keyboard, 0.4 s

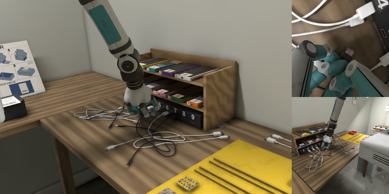R -38 442 998, 13 95 29, 72 11 -69, 14, tips 0 -15 133, -21 6 91, 9 13 131, 14 1 116, 11 -10 115. Base. Camera 459, -2 34 94, 100 7 0

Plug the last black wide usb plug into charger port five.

> a2 r1 s2 k4 e1 l3 x14
